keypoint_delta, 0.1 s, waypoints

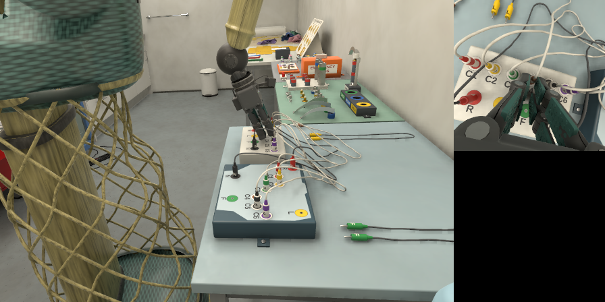R 91 349 849, 37 93 -4, -10 0 -100, 11. Base. Camera 424, -3 43 90, 100 7 0

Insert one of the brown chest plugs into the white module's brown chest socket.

R503510500493502489495502511 B500500500
